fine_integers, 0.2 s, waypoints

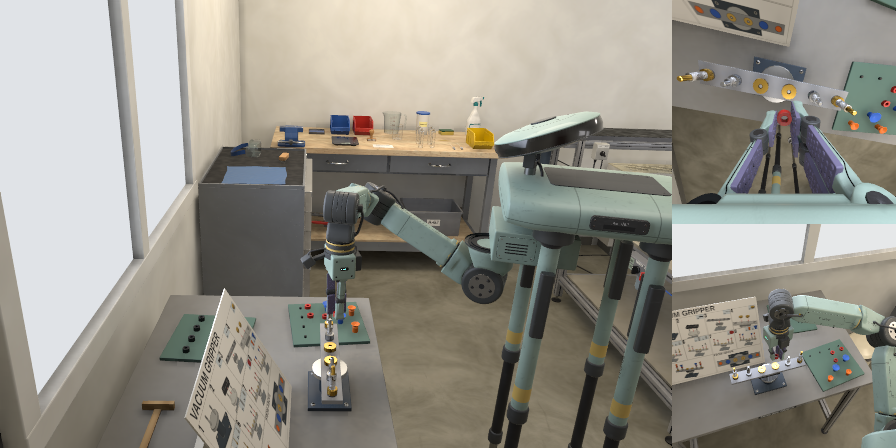R 564 323 214, -1 -1 -100, 44 -90 0, 17. Base. Camera 345 1441 860, 19 -91 -36, -98 -22 4
56375,32326,21413,30569,7057,-107,1681,0,0,0

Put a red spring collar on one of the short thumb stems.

55944,38171,21552,30592,7063,-14,0,23,9,1
